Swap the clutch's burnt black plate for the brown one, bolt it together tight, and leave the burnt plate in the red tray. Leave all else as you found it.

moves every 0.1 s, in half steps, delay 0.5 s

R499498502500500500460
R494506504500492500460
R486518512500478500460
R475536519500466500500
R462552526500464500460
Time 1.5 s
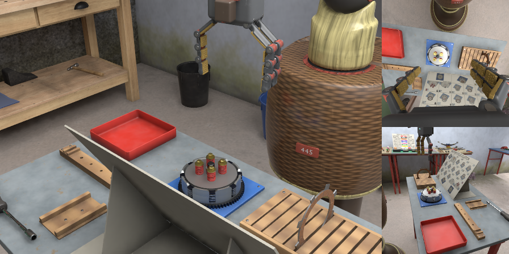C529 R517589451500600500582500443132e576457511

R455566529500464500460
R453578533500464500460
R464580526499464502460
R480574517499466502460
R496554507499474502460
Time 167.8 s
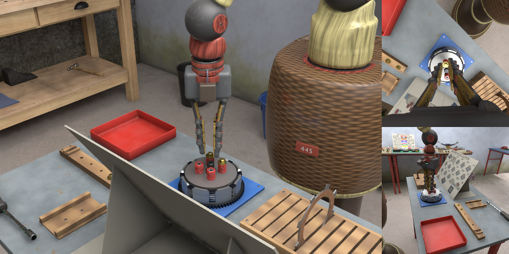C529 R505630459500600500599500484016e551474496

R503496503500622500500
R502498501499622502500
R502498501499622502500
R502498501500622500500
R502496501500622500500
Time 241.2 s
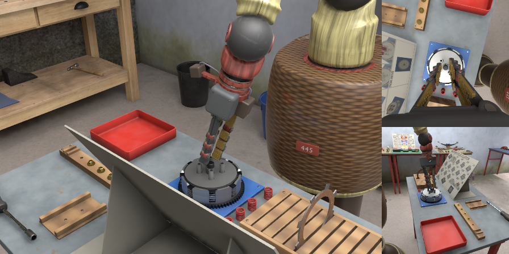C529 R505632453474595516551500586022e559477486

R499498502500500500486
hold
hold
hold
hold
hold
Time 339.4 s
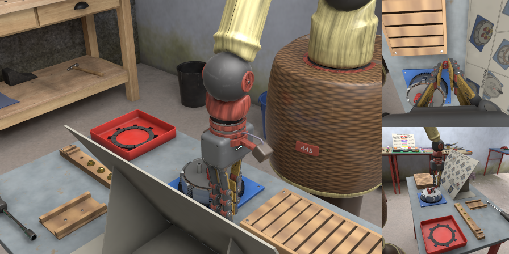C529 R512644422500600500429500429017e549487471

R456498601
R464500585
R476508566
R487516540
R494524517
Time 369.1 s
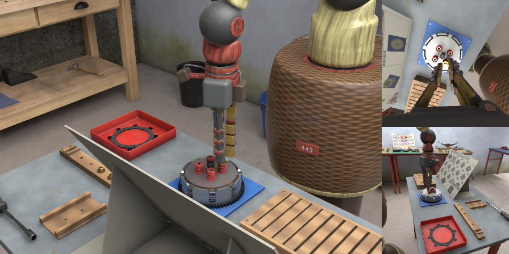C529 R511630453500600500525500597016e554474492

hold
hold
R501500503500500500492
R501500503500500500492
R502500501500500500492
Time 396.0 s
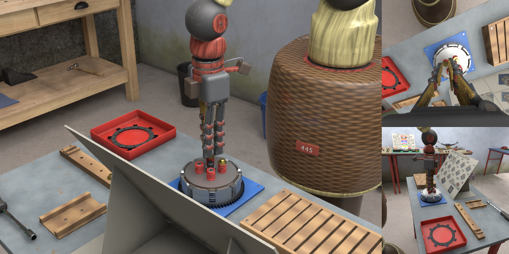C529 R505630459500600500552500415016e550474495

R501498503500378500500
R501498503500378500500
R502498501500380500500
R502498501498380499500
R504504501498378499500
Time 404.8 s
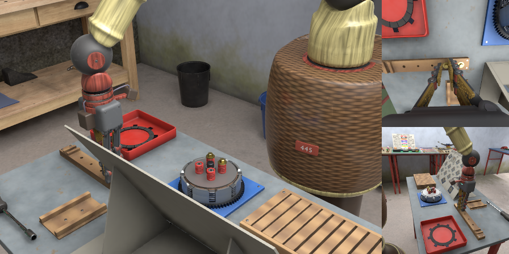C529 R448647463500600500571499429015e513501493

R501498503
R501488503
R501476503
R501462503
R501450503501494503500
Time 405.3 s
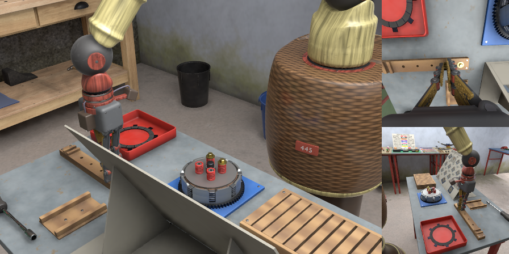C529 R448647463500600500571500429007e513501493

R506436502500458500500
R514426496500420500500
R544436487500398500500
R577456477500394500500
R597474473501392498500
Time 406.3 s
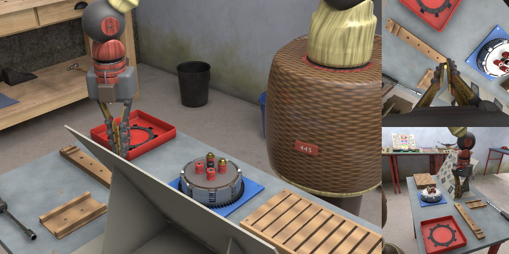C529 R458629460499600500600501498006e524487495

R599482474501392498500
R595486474501392498500
R579490477499394497500
R562498484499400497500
R536512493499436497500
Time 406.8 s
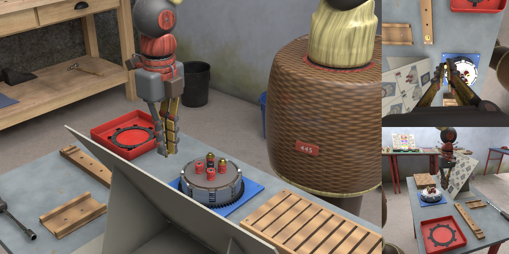C529 R483625453499600500558500581006e540478493

R518524497498474499500
R504528499
R501524503
R499514502
R501506503
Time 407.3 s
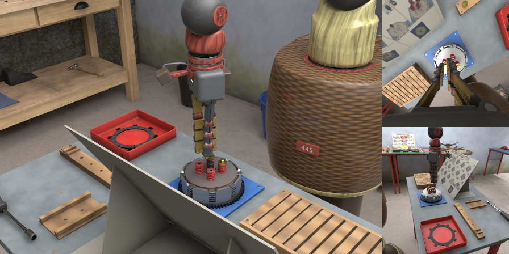C529 R504624447499600501470499596006e552473492

hold
hold
R503498503
R503498505
R501498504
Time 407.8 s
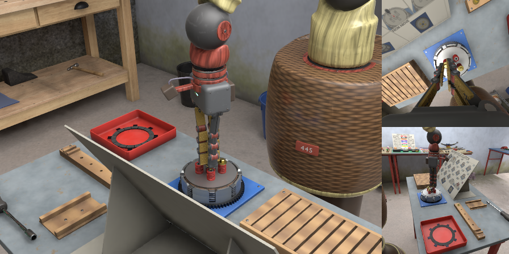C529 R505630446500600500466500594006e550476489

R499498504
R497498501
R498498499
R499498497
R503498499
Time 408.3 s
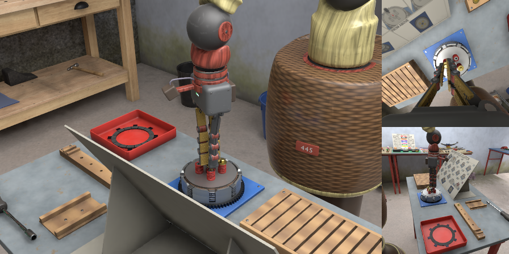C529 R505630447500600500466500594006e550476489

R504498499500500500500
R506498502
R503500503
R501502504
R499504504
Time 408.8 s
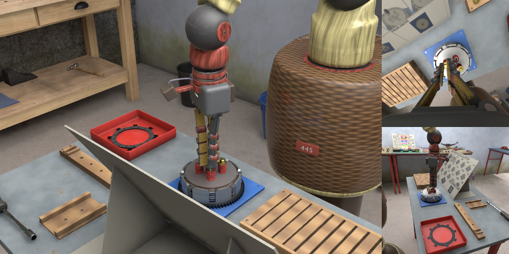C529 R505630446500600500466500594006e550476489

hold
hold
hold
R501498503
R501502503
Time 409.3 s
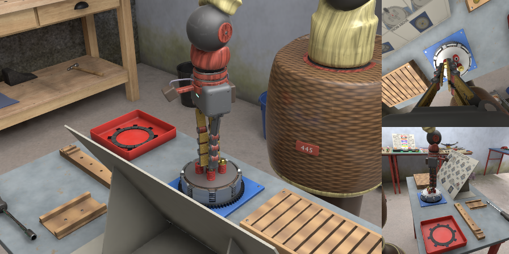C529 R505631447500600500466500594006e550476488

R501506503
R501506503500508500500
R499502502500550500500
R499502502500594500500
R499502502500620500500
R499502502502626501500
R499502502502626501500
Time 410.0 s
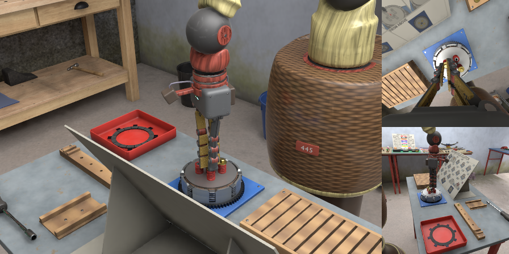C529 R505632447500600500466500594006e549477488

R501502504500626500500
R501502504500626500500
R501502504500626500500
R501502504502624501500
R501502504500624500500
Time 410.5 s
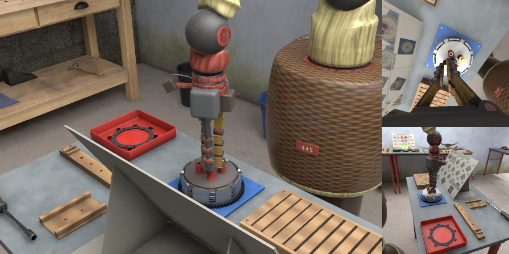C529 R505632446500600500542500591006e549477488

R503502505500626500500
R503502505500626500500
R503502503502626501500
R503502503500626500500
R503502503500626500500
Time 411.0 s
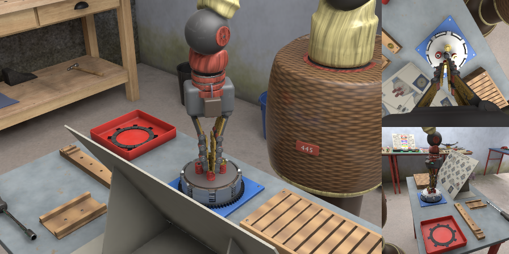C529 R504632447500600500600500502006e549477488

R503502503500626500500
R503502503500626500500
R503502503500626500500
R503502503500626500500
R504502501500626500500
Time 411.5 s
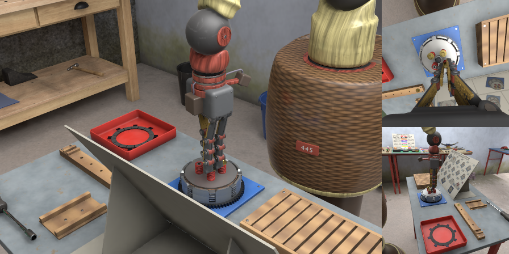C529 R505632447500600500546500411006e549477488

R502502501500626500500
R502502501500624500500
R502502501500624500500
R502502501500618500500
R501502503500578500500
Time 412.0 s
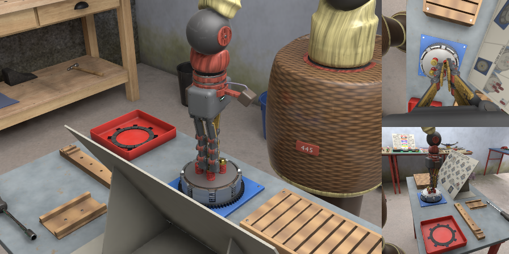C529 R505632447500600500440500420006e549477488

hold
R501502503500506500500
hold
hold
R501502503500500500510
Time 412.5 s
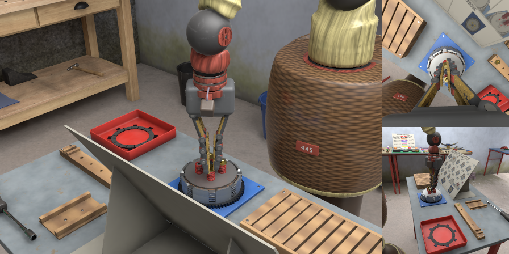C529 R505633447500600500401500516006e549477488

hold
hold
hold
hold
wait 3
R501500503500492500500
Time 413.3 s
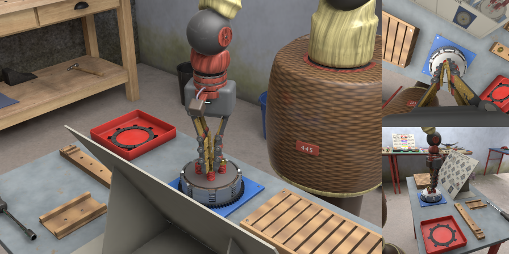C529 R505633447500600500404500529006e549477488

R501490503500452500500
R501482504498408499500
R499482504499382497500
R501490504501378498500
R501496503500378500500
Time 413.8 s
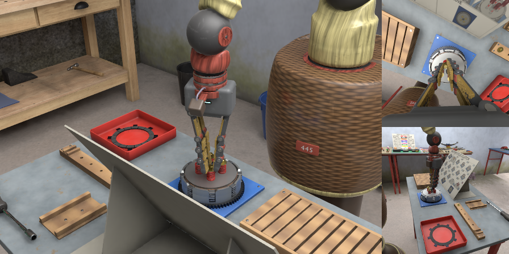C529 R505632447500600500404500529015e549477488

R502498501500378500500
R501496503498378499500
R499496502498378499500
R499496502500380500500
R499498502500378500500
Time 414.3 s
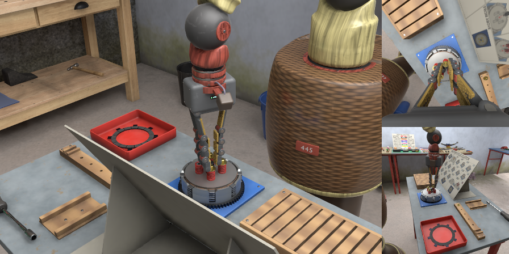C529 R505630447500600500411500455016e550476489

R501498503500378500500
R501498503500378500500
R500496500500378500500
R500496500498378499500
R500496500498380499500
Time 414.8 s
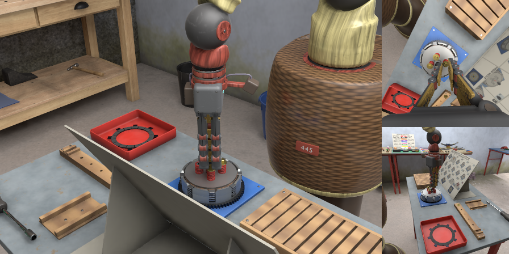C529 R505630447500600500499500400016e550476489

R501498503500380500500
R501498503500378500500
R502498501500378500500
R500496500500378500500
R502496501500378500500
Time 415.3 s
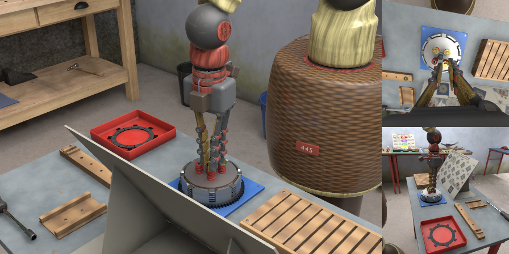C529 R505630447500600500588500453016e550476489

R502498501500378500500
R501498503498378499500
R501498503498378499500
R501498503500388500500
R502506501500428500500
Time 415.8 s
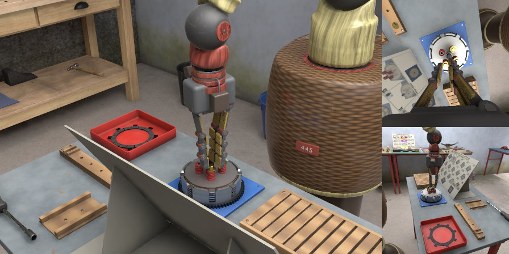C529 R505630447500600500583500556016e550476489

R502512501500472500500
R501510503
hold
hold
R499500502500500500492
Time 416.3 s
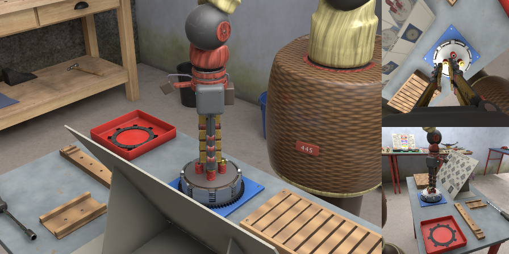C529 R505630447500600500490500600016e550476489

R499500502500500500492
R501500503500500500492
hold
hold
R501500503500500500493
R501498503500500500491
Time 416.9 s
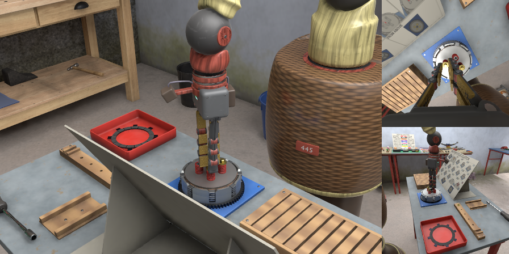C529 R505632447500600500477500597016e549477488

hold
hold
hold
hold
hold
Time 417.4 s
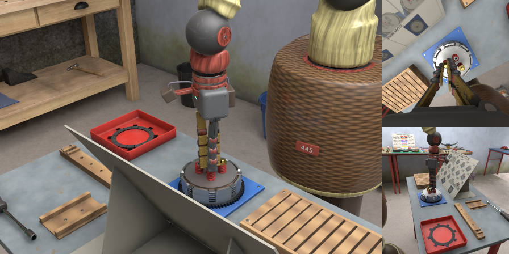C529 R505632447500600500477500597008e549477488

R501498503500526500500
R499498502500574500500
R499498502500610500500
R499498502500622500500
R499498502500624500500
